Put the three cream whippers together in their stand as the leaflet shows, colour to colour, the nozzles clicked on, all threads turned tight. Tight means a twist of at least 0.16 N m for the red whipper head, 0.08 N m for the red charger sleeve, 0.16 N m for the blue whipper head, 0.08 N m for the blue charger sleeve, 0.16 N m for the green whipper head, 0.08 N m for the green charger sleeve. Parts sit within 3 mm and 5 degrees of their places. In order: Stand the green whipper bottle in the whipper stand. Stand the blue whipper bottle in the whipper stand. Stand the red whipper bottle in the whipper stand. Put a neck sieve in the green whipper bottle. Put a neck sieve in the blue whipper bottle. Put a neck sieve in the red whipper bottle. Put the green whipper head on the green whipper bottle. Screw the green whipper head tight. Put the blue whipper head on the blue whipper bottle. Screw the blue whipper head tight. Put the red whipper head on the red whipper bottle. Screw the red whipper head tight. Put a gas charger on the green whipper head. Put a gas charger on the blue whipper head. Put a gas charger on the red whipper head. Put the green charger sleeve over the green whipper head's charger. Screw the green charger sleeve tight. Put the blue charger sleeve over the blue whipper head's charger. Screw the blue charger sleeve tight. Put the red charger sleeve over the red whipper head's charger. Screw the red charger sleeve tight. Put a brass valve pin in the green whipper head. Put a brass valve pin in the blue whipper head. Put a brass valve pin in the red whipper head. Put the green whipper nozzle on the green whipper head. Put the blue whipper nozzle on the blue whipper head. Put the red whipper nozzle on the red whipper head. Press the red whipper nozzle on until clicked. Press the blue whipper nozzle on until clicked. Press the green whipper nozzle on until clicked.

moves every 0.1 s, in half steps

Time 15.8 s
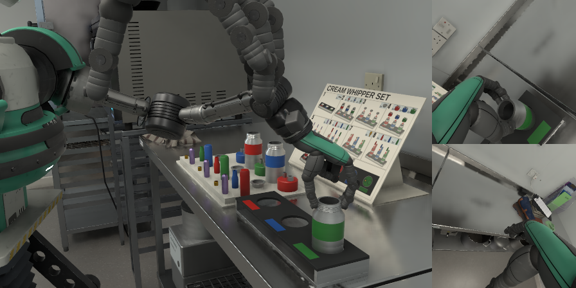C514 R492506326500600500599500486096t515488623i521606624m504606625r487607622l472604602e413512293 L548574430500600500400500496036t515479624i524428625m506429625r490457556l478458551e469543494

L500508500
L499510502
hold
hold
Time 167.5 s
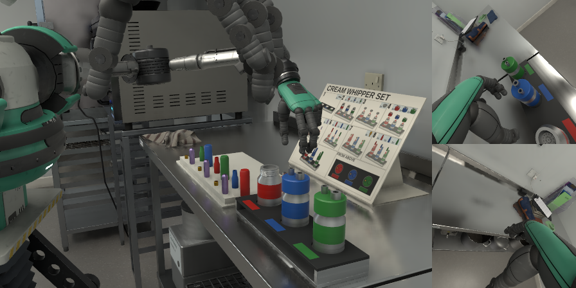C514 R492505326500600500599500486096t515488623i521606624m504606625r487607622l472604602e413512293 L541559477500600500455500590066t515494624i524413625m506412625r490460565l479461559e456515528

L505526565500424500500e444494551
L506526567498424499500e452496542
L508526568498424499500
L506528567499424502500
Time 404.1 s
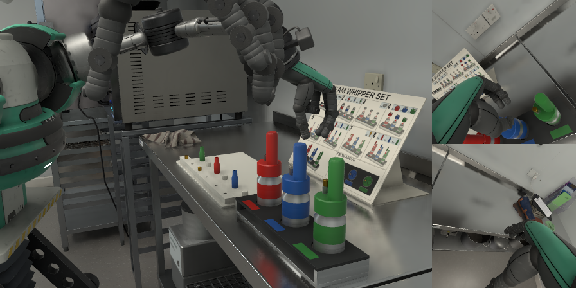C514 R492506325500600500599500486096t515488623i521606624m504606625r487607622l472604602e412511293 L542542445500600501408500461021t515471625i524435626m506435626r490460563l478461558e468494505

L448490606499512502500r500500502e440504608
L447506608500510500500r500500502e433514604
L448514606502510501500e425518598
L448516606501510503500e418520589
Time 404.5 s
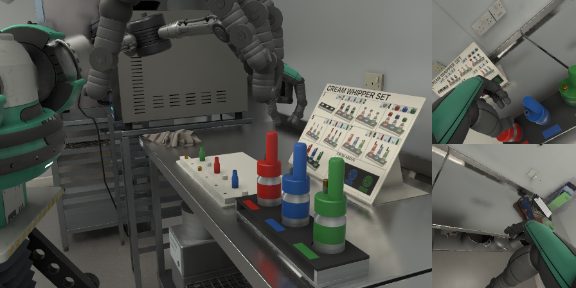C514 R492505326500600500599500486096t515488623i521606624m504606625r487607622l472604602e412511293 L532542466500600500405500468021t515471625i524435626m506435626r490460566l479461560e455496526

L448516606501510503500e410522583
L448516606500510500500
L448516606500510500500
L446516605500510500500
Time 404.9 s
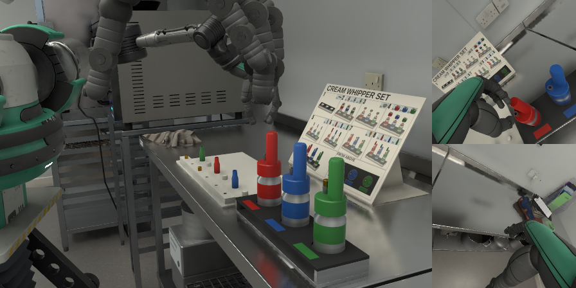C514 R492505326500600500599500486096t515488623i521606624m504606625r487607622l472604602e412511293 L521545487500600500403500475021t515471625i524435626m506435626r490460566l479461560e436502542

L446514605499510502500
L448516606501510503500
L448516606502510501500
L449516604500510500500
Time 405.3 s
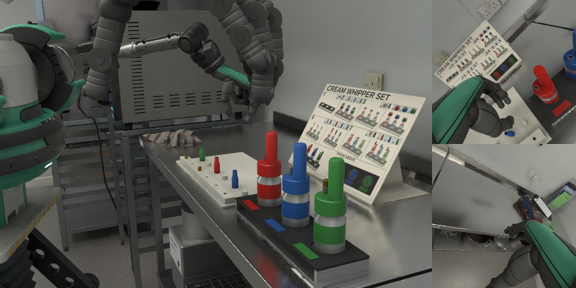C514 R492505326500600500599500486096t515488623i521606624m504606625r487607622l472604602e412511293 L510548508499600500402499482021t515471625i524435626m506435626r490460566l479461560e414509549

L449514604500510500500
L448514606500510500500
L448514606500510500500e414532491
L448516606500508500500e423530489
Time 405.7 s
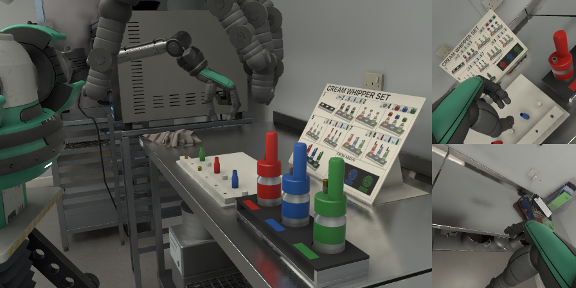C514 R492505326500600500599500486096t515488623i521606624m504606625r487607622l472604602e412511293 L500551529500600499401500489021t515471625i524435626m506435626r490460566l479461560e394515550

L449516604502510501500e434530486
L449524604501510503500
L451530601500512500500
L453550593500510500500
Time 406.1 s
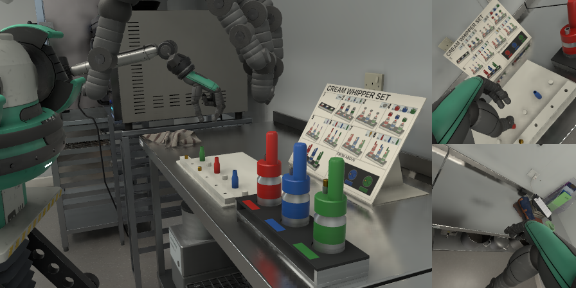C514 R492505326500600500599500486096t515488623i521606624m504606625r487607622l472604602e412511293 L490556550500600499400500496021t515471625i524435626m506435626r490460566l479461560e383520547

L460566581502508501500
L470582559502506501500e480514491
L479592541
L489600524
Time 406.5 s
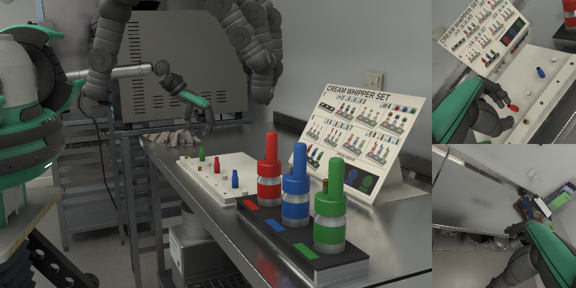C514 R492506326500600500599500486096t515488623i521606624m504606625r487607622l472604602e412511293 L483571563500600500400500500021t515471625i524435626m506435626r490460566l479461560e378523545

L493600512
L498584503
L499562502e508504502
L501532498
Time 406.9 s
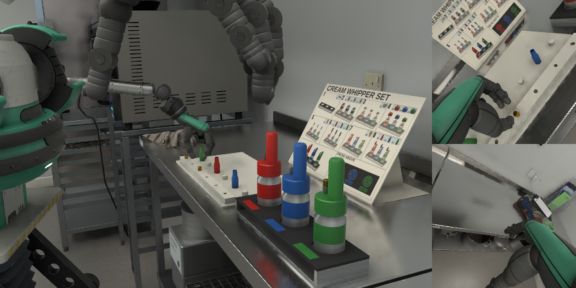C514 R492505326500600500599500486096t515488623i521606624m504606625r487607622l472604602e412511293 L482588565500600500400500500021t515471625i524435626m506435626r490460566l479461560e379523545

hold
hold
hold
L500514500
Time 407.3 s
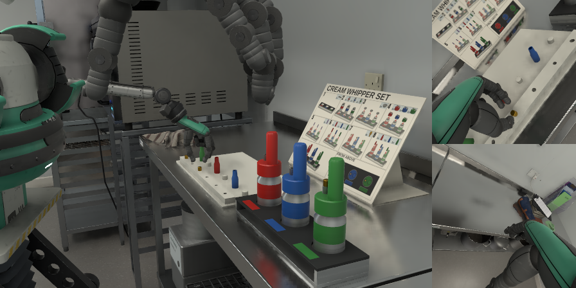C514 R492505326500600500599500486096t515488623i521606624m504606625r487607622l472604602e412511293 L482590564500600500400500500021t515471625i524435626m506435626r490460566l479461560e379523545

L500528500
L500536500
L500530500
L500518500
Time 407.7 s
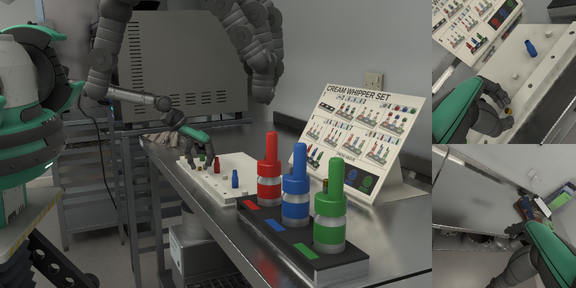C514 R492505326500600500599500486096t515488623i521606624m504606625r487607622l472604602e412511293 L482596564500600500400500500021t515471625i524435626m506435626r490460566l479461560e381523546

hold
hold
Lt500496500i500504500m500503500
Lt500494500i500506500m500506500
Li500506500
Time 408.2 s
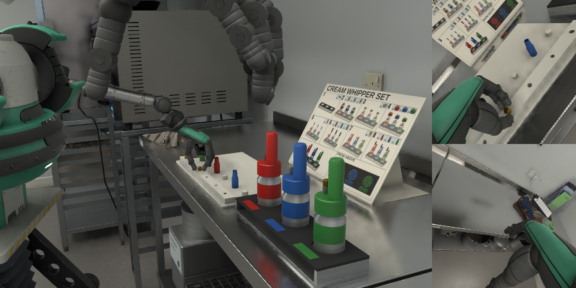C514 R492505326500600500599500486096t515488623i521606624m504606625r487607622l472604602e412511293 L482597564500600500400500500013t515467625i524439626m506439626r490460566l479461560e381522546

Lt500495500i500507500m500506500
L500500500t500495500i500506500m500506500
Lt500495500i500507500m500506500
Lt500499499i499504499m500501499
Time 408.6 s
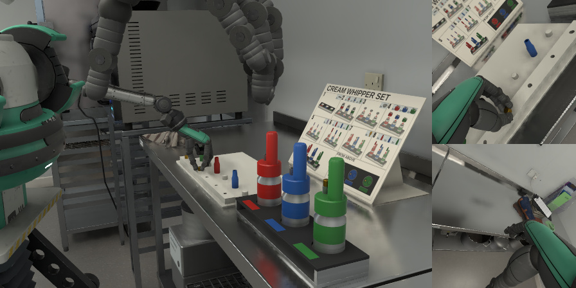C514 R492505326500600500599500486096t515488623i521606624m504606625r487607622l472604602e412511293 L482597564500600500400500500005t515464625i525445627m506444626r490460566l479461560e381522546

Lt500494497i499504498m500502498
Lt501488496i498504498m500504497r500500497l501499498
L500496500t501487496i499505498m500505498
L500472500t501490497i499504498r500500497l501500497
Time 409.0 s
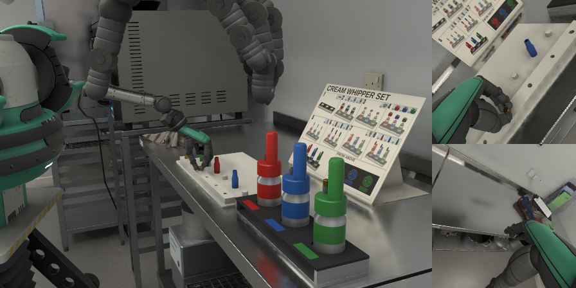C514 R492505326500600500599500486096t515488623i521606624m504606625r487607622l472604602e412511293 L482596564500600500400500500003t515463624i524445626m507443626r490460563l479460558e381522546

L503446495r500500497l501500497
L513422477r500500497e489500496
L524412456499498502500t501491497i498505498r500500497l500500498e500500500
L535414437498492499500m499506497r500500497l500500498e510498503
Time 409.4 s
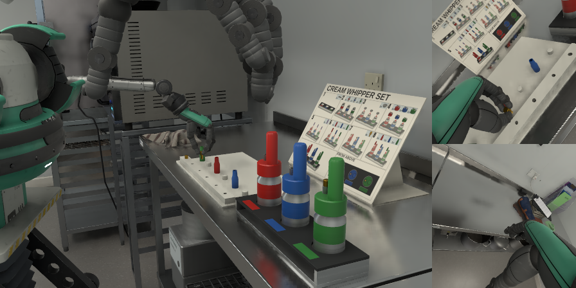C514 R492505326500600500599500486096t515488623i521606624m504606625r487607622l472604602e412511293 L485581559500600500400500499003t515463624i524445625m507443626r490460560l479461555e379522545

L541426422500488500500t501489497i498506498l500500498
L546440413500486500500t502488496m499507497r500499497l500499498
L549448408500488500500l500499498
L550452406498488499500i499507498
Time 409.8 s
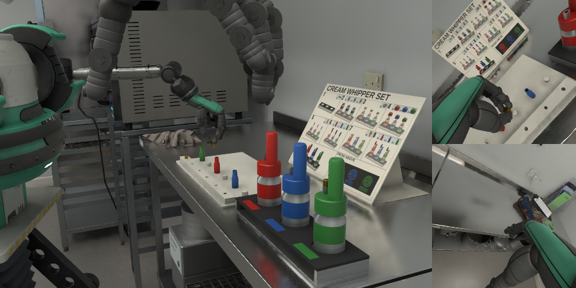C514 R492505326500600500599500486096t515488623i521606624m504606625r487607622l472604602e412511293 L495569541500600500400500490002t516462624i524445626m506444625r490459557l479460552e385520547

L550454406498488499500t501488496r500499499l500499499
L550454406500488500500
L551454405500488500500
L551454405500488500500r499498499l500499499
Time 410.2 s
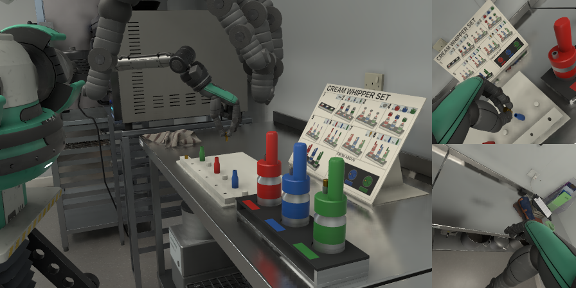C514 R492505326500600500599500486096t515488623i521606624m504606625r487607622l472604602e412511293 L505560522500600500402500482001t516462624i525446626m505444625r490459557l478459551e399515550

L550456406498488499500
L550454406498488499500
L550454406500488500500e600456480
L549454404501490498500e602450472
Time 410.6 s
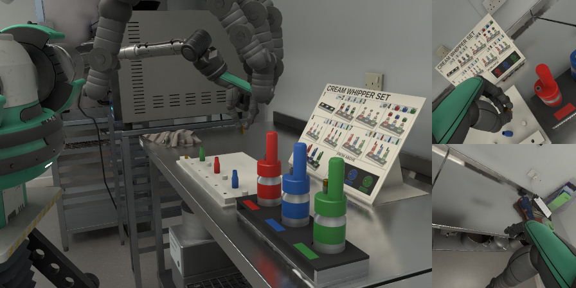C514 R492505326500600500599500486096t515488623i521606624m504606625r487607622l472604602e412511293 L515551504500600500403500474001t516462624i525446626m505444625r490457556l478458551e418508548

L550452406501488498500
L548454405500488500500
L550454406500488500500
L551458405499488497500
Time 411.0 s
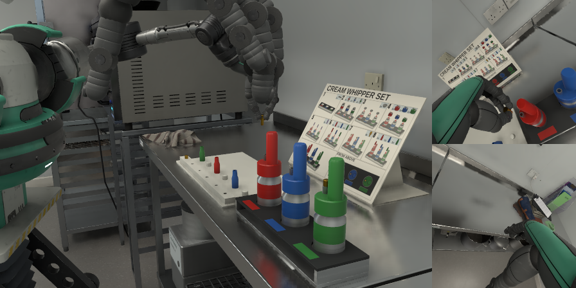C514 R492505326500600500599500486096t515488623i521606624m504606625r487607622l472604602e412511293 L525542485501600500406501466001t516462624i525446626m505444625r490457556l478458551e438499540

L551466405499488497500e586460429
L549486408500486500500e579466425
L542506416500486500500
L533534433
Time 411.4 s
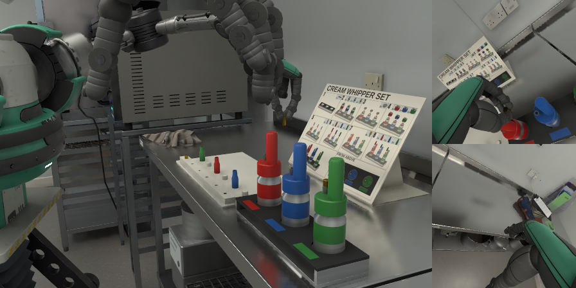C514 R492505326500600500599500486096t515488623i521606624m504606625r487607622l472604602e412511293 L534540467501600501410501457001t516462624i525446626m505444625r490457556l478458551e455492525

L524554456t500489496
L513568477
L507570488
L503562495e510520494
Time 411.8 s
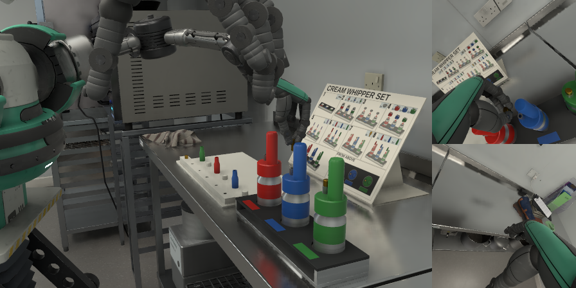C514 R492505326500600500599500486096t515488623i521606624m504606625r487607622l472604602e412511293 L537553462501600501410501457001t515462624i525446626m505444625r490457556l478458551e461497519

L501550498e505516498
L498528499e503508499
Le499502502
hold
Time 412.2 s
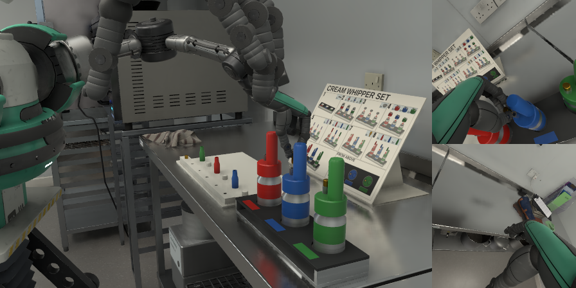C514 R492506326500600500599500486096t515488623i521606624m504606625r487607622l472604602e412511293 L537559462501600501410501457001t515462624i525446626m505444625r490457556l478458551e461499519

hold
L500498500
hold
hold
L500504500
